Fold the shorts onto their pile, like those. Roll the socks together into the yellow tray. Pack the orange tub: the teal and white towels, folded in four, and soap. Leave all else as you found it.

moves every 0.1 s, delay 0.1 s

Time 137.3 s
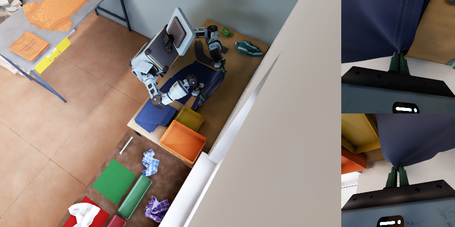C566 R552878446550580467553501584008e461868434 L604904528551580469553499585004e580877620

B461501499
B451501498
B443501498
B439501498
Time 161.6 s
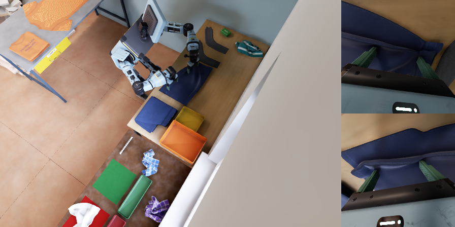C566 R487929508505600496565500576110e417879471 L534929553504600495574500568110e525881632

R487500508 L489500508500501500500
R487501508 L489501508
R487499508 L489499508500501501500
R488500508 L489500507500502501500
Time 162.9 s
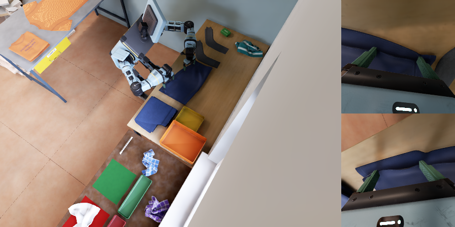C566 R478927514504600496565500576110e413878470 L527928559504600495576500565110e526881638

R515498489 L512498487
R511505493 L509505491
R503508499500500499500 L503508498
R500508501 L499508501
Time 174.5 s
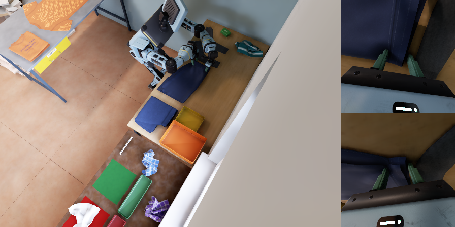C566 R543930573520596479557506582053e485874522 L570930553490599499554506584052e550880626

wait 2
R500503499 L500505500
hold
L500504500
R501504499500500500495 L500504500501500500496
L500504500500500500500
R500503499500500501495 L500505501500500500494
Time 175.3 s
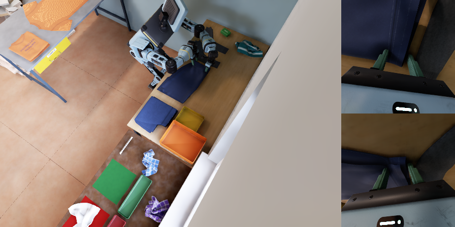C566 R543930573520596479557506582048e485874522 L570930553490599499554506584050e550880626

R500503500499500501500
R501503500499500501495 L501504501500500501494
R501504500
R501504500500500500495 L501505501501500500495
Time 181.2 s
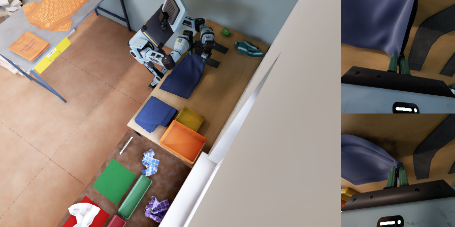C566 R531899576520596481556505582007e480859522 L558900557491600501555504584007e551865630

R487472505 L488473505
R492483503 L492482503
hold
hold
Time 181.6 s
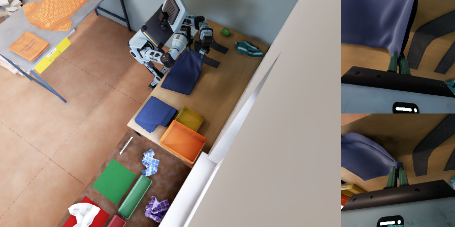C566 R526890578520596481556505582007e478853523 L554890559491600501555504584007e550860631

hold
R500500501
hold
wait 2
L500499500
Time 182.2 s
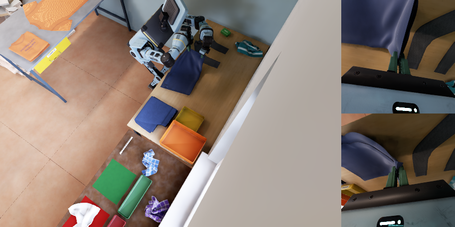C566 R527890578519596481556505582007e478853523 L554890559491600501555504584007e549860631

R499496500e498494500 L500496500e499494500
R499490500e497489501 L500490500e497488500
R499484501e497484502 L500484500e496484500
R499480501500500500500e496480502 L500480500e495480500
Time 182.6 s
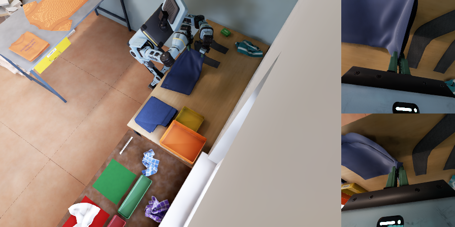C566 R526887578519596481556505582007e477851523 L554887559491600501554504584007e549857631

R500476501e495476503 L500476500e493476499
R500473500500500500500e496476503 L500473500e492476498
R499474500e496477503 L500473500e492477498
R499476501e496477502 L500475500e493477499
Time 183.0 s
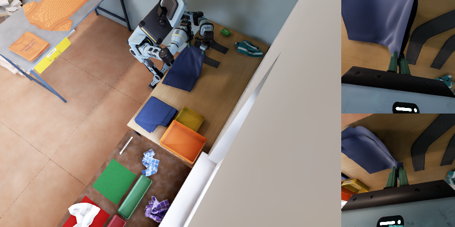C566 R526876578520596481556505582007e475841524 L554876559491600501555504584007e546847631

R500478501500500500500e497478502 L500479500e494478499
R500478500e497478502 L501479500e495479500
R500477500e496477502 L501477500e494478499
R500477500e496477502 L500477500499500499500e494477499
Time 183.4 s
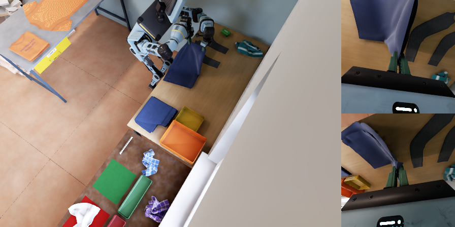C566 R526865578520596480556505582007e474830525 L554866559491600501555504584007e543837630

R500480500e497480502 L500480500e495480499
R499482501e497482501 L500482500e495483498
R500481501e497481502 L500481500e494481498
R500482500e497481501 L500482500e494481498
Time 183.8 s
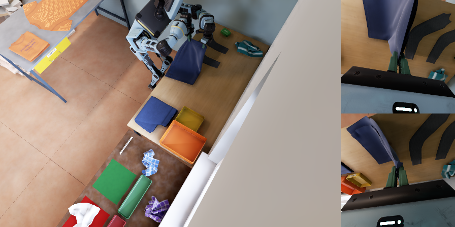C566 R526857578520596480556505582007e472821526 L554857559492600500555504584007e540828629

R499481500e496481501 L500481500e493481498
R500482500e496481501 L500482500e493482497
R500484500e497482501 L500484500e493483498
R500484500e496481502 L500484500e493482497
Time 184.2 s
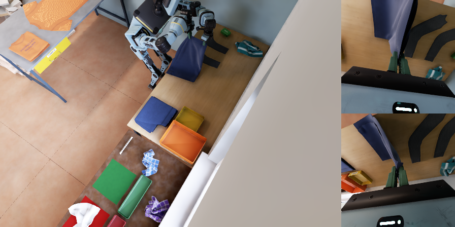C566 R526849578520596481556505582007e471813527 L554849559492600500554504584007e537820629

R500484500e496482502 L501485500500500500500e491483496
R500488500e497485501 L501489500e492486496
Re497487500 L501494499500500501500e495489498
R500500500 L501501499
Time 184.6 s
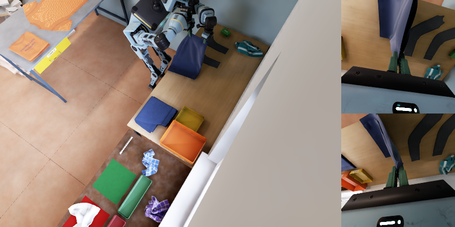C566 R526843578520596480556505582007e469805528 L554843559491600501554504584007e534813628

R500501500501500501500
hold
hold
R499497501
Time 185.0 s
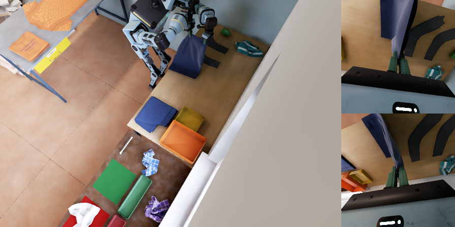C566 R527844578519596481556505582007e469804528 L554844559490600501554505584007e533812627

hold
hold
hold
hold
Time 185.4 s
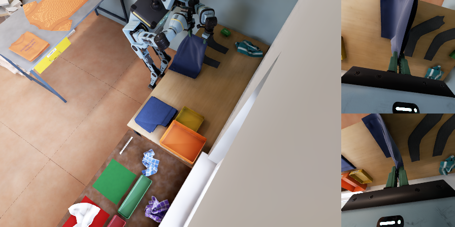C566 R527843578519596481556505582007e469804528 L554844559491600501554505584007e533812627

hold
hold
hold
hold
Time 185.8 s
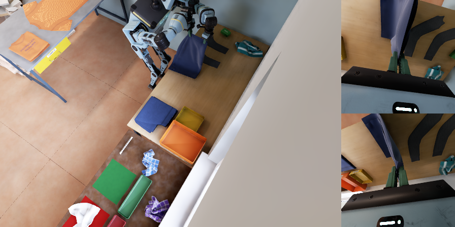C566 R527843578519596481556505582007e469804528 L554844559491600501554505584007e533812627

hold
hold
hold
hold
R499498500499499500500 L500498501
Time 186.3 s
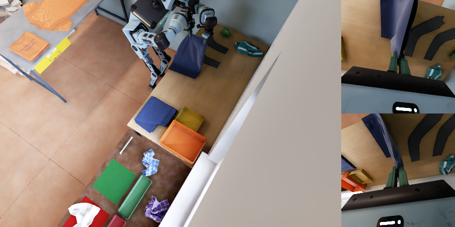C566 R527843578519596481556505582007e469804528 L554844559491600501554505584007e533812627

R496492498498496500500 L499491503498496501500
R493485496496492501500e491486501 L498484505496491502500
R492481495495491502500e487478503 L498481505495489502500
R492481495495491502500e489483502 L498481505495489502500
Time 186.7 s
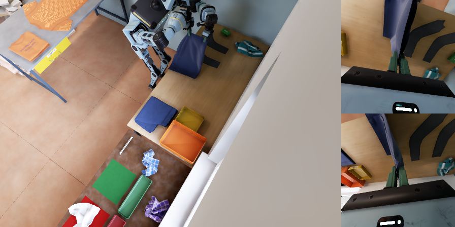C566 R525839577520596478549509586007e467801528 L553840560489599496547509588007e536811631

R493481494495491502500e492489501 L498480505494489502500
R493483494495490502500e493491501 L498484506495489502500
R493481494495490502500e490486502 L498482506495489502500
R493481495495491502500e486482503 L497481506494488502500
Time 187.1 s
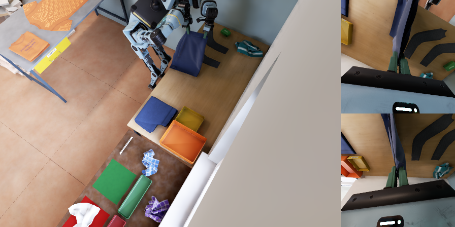C566 R522831574521594474536517592007e463795529 L552831563488598486531517594007e541808638

R493482494495491502500e488485503 L497482506494488502500
R493482494495491502500 L497482506495489502500
R494481494495491501500 L497481505495489501500
R495483493495491501500 L498483505494489501500e506492518
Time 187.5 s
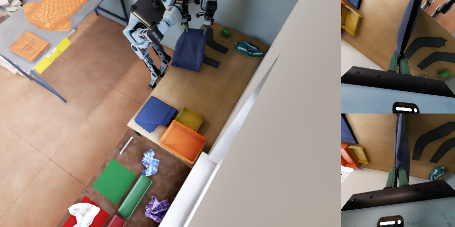C566 R519823572522593470522525594007e458789530 L551823565488596476514525596006e545805646

R496487492495490500500 L499487505494488500500e506492520
R498491490495488500500 L500492505495487500500
R499494489495488500500 L500495504496486500500
R500494488495488500500 L501494503495486500500
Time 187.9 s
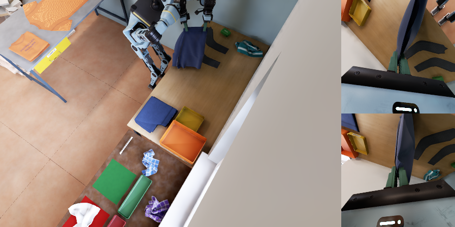C566 R518818568528590468506532595007e455788528 L550818567494594467495533594006e547802653

R500494489495488500500 L501494503495486499500
R500494489495489499500 L500494504495486499500
R500494489495488499500 L499494505495487499500
R501494489495488499500 L499494504496487499500
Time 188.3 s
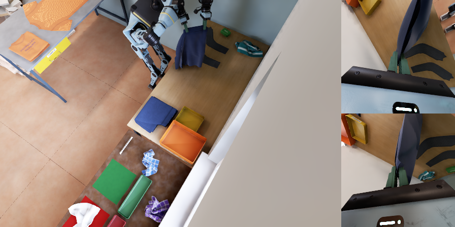C566 R518816563535588466490539592007e452789524 L550816569502591459476540588006e549801659

R502494489496488499500 L499494504496486498500
R502494489496488499500 L499495503496486498500
R502494489495488498500 L498494504496486498500
R503494489495489498500e489502492 L497494504496486497500
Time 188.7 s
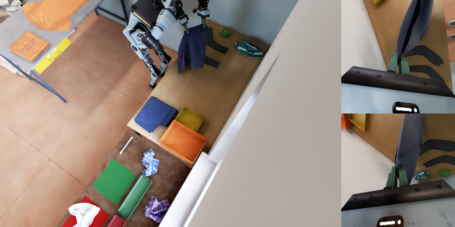C566 R519813558542585468474545585007e448791520 L549813570513588455460546579006e550799664

R503494489496489498500 L497494503496486497500
R503494490496488498500 L497494503496486497500e494488506
R504494490496488497500 L496494503496486497500e493487506
R504494490496488497500 L495494503496486497500
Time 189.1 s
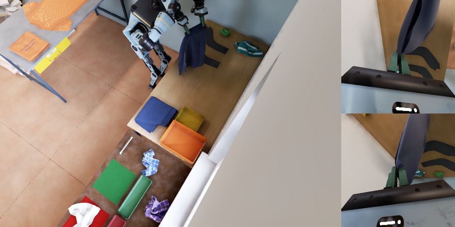C566 R520811553551581471461551576007e444793516 L547811572526585454446553566006e548795667

R504494490497488497500 L495494502496486497500
R505494490497488497500 L495494502497487497500
R505494490497489496500 L495493502497487496500
R505494491497489496500e496512491 L494494502497486496500
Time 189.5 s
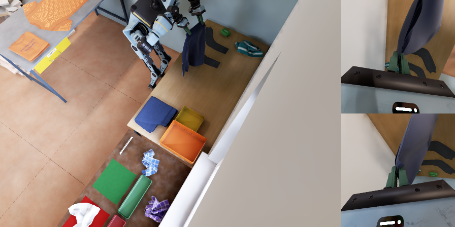C566 R523808549559578478450557566007e440797512 L545808573539580456437559550006e545790667

R505493492497488496500 L494494501498486496500
R506494492497489496500 L494494501498487496500
R504497495498493498500 L496496501498492497500
L499499501
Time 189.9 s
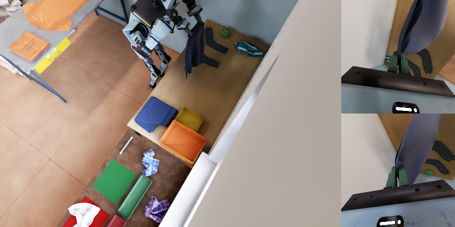C566 R525806545566573485443562554007e438802508 L542806573552576462432564535006e540785665

hold
hold
hold
hold
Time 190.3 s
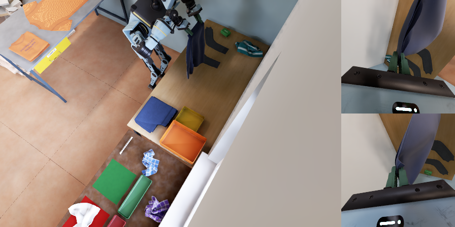C566 R525806546566573486443562554007e438803508 L543806573553576462432565534006e539784664

hold
hold
hold
hold
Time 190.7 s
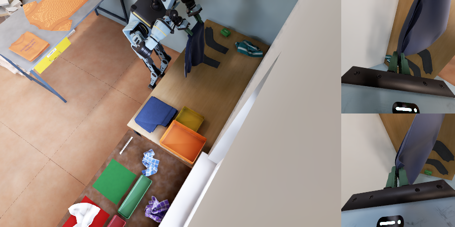C566 R525806546566573486443562554007e438802508 L543806573553576462432565534006e539784664

hold
hold
hold
hold
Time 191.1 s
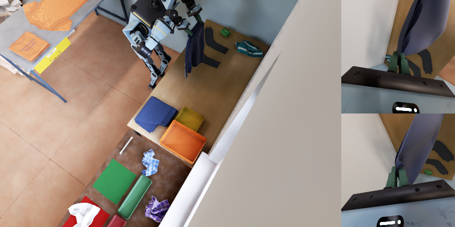C566 R525806545566573486443562554007e438802508 L543806573553576462432565534006e539784664

hold
hold
hold
hold
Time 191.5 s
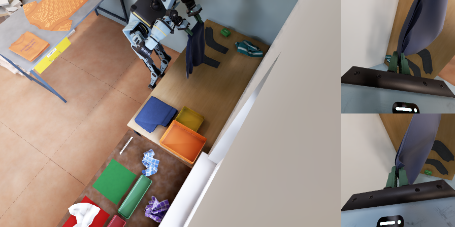C566 R525806546566573486443562554007e438802508 L543806573553576462432565534006e539784664

hold
hold
hold
hold
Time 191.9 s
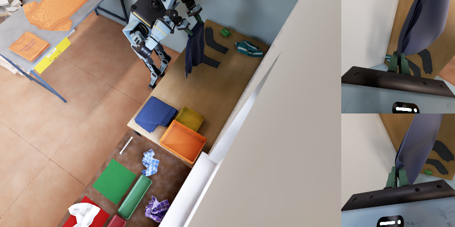C566 R525806546566573486443562554007e438802508 L543806573553576462432565534006e539784664

hold
hold
hold
hold
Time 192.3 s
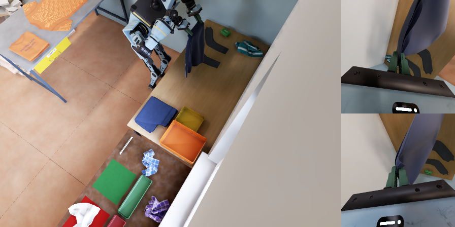C566 R525806546566573486443562554007e438802508 L543806573553576462432565534006e539784664

hold
hold
hold
hold
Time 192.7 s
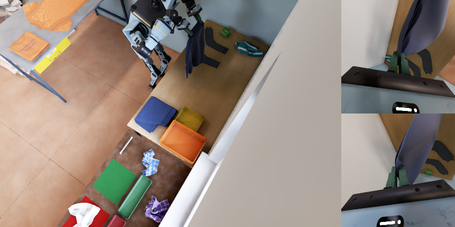C566 R525806545566573486443562554007e438802508 L543806573553576462432565534006e539784664

hold
B500499500
B500498500
B499496501
B499494501
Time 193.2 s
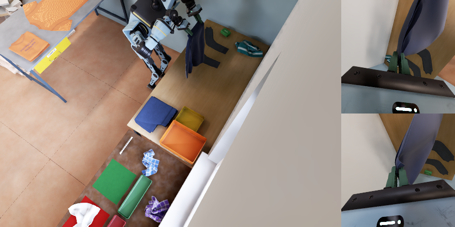C566 R525806545566573486443562554007e437802508 L542806573553576462432565534006e539784664

B499491502
R499499499 B499489502
B499487502
B499486502
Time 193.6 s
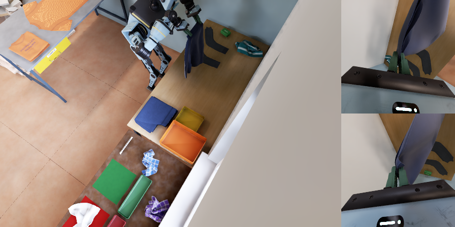C566 R523806543566573486443562553007e436802505 L540806571553576462432565534006e537784662

B499484503
B498482504
B498480504
B498478504
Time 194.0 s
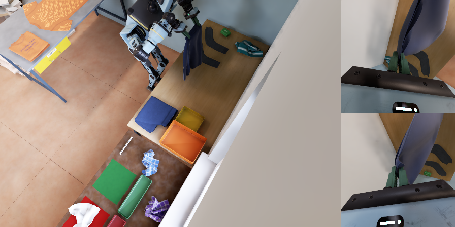C566 R520806538567573487442562553007e433802499 L537806566553576462431565533006e532784657

B498476504
B498475504
B498474505
B497472506
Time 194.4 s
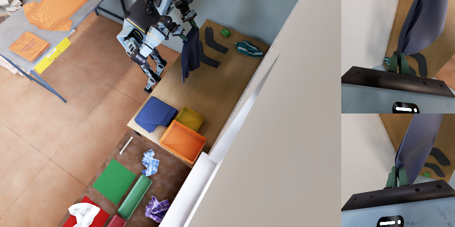C566 R515806531567573487442562552007e428802491 L531806559554576463431565533006e526784650

B497470506
B497469505
B497467505
B497466506
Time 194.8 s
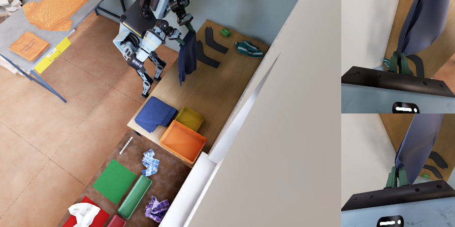C566 R509806522567573489441562551007e423802480 L525806550554576464431565531006e518784641

B497466507
B497465507
B497464507
B497463507
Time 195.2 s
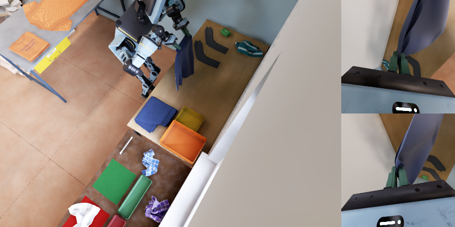C566 R502806511567573490440562550007e417802468 L517806540555576465430565530006e508784630

B496462507
B496461507
B497461507
B497461507
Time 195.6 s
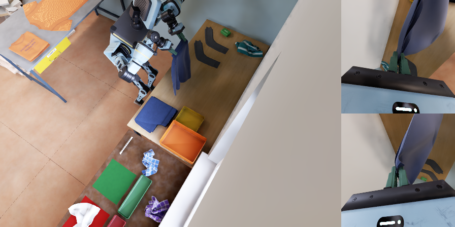C566 R494806499567573491439562549007e410802454 L509806528556576466429565528006e498784618

B496460507
B496460507
B497460507
B497460507
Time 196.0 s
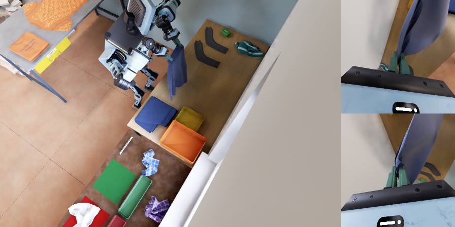C566 R487806486567573493437562547007e404802439 L501806515557576468429565527006e488784606

B496461507
B496461507
B497461507
B497461507
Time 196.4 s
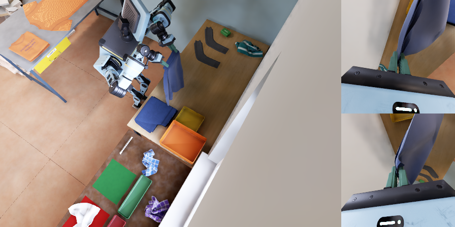C566 R479806473568573494436562546007e397802425 L493806503557576469428565525006e478784593

B496462507
B496463507
B497464507
B497465507
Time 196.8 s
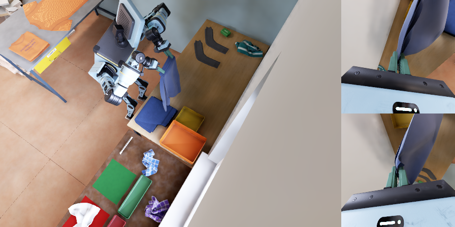C566 R473806460568573496435562545007e392802410 L486806490558576470428565524006e469784580

B497466506
B497467506
B497468506
B497469506
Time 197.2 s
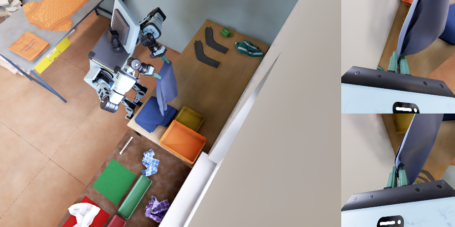C566 R467806449568573497435562543007e387802397 L480806479559576471427565522006e461784569

B498470505
B498472505
B497474505
B497475505
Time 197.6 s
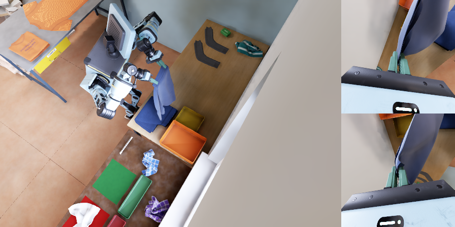C566 R462806439568573498434562542007e383802386 L474806469559576472427565521006e454784558

B498477504
B498479503
B498481503
B499482504
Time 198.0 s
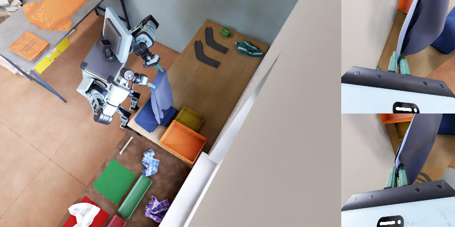C566 R458806431568573499433562541007e380802377 L470806461559576473427565520006e449784550

B499484503
B499486502
B499488502
B499490502
